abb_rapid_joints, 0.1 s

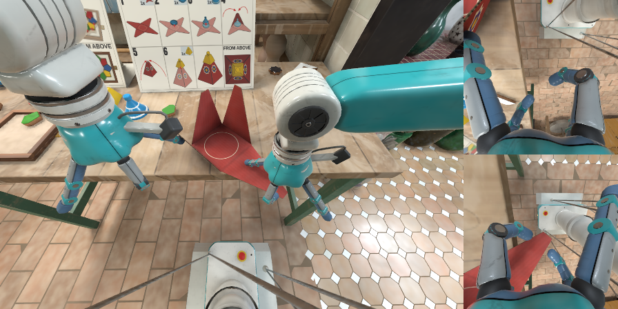R joints 46 27 -81 101 54 -89 -51, 284 -114 827, -11 -12 -99, -71 70 -1, 36, tips 0 -25 111, 96 0 109, 0 25 111, -101 0 103. L joints 55 44 -81 125 -118 88 -42, 277 169 923, -5 7 -100, -70 -71 -1, 36, tips 0 25 111, 96 0 109, 0 -24 111, -93 0 111. Torso joints 577. Base. Head 0 55. Camera 148 0 1161, 57 0 -82, 0 -100 0
T_ROB_R: MoveAbsJ [45.8,26.6,-80.5,101.5,54.2,-88.7,-50.9], vmax, fine, tool0;
T_ROB_R: g_MoveTo 36.1;
T_ROB_R: Set_thumb [0.0,-24.8,111.4];
T_ROB_R: Set_index [96.3,0.0,108.5];
T_ROB_R: Set_middle [0.0,24.6,111.2];
T_ROB_R: Set_ring [-101.3,0.0,103.2];
T_ROB_L: MoveAbsJ [55.2,44.2,-81.0,125.5,-117.6,88.0,-42.0], vmax, fine, tool0;
T_ROB_L: g_MoveTo 35.7;
T_ROB_L: Set_thumb [0.0,24.9,111.2];
T_ROB_L: Set_index [95.8,0.0,108.7];
T_ROB_L: Set_middle [0.0,-24.2,111.1];
T_ROB_L: Set_ring [-93.3,0.0,111.1];
Set_torso [577.3];
Set_base [0.0,0.0,0.0];
Set_head [-0.1,54.9];

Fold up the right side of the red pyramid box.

T_ROB_R: MoveAbsJ [45.9,26.0,-80.6,100.1,55.2,-89.3,-51.4], vmax, fine, tool0;
T_ROB_R: g_MoveTo 36.3;
T_ROB_R: Set_thumb [0.0,-25.5,111.5];
T_ROB_R: Set_index [96.4,0.0,108.8];
T_ROB_R: Set_middle [0.0,25.2,111.5];
T_ROB_R: Set_ring [-98.6,0.0,103.9];
T_ROB_L: MoveAbsJ [57.3,40.2,-80.0,119.8,-115.5,88.4,-43.7], vmax, fine, tool0;
T_ROB_L: g_MoveTo 35.3;
T_ROB_L: Set_thumb [0.0,24.2,111.5];
T_ROB_L: Set_index [95.5,0.0,109.3];
T_ROB_L: Set_middle [0.0,-24.5,111.3];
T_ROB_L: Set_ring [-96.1,0.0,108.4];
Set_base [-0.1,0.0,0.0];
Set_head [-0.2,54.9];
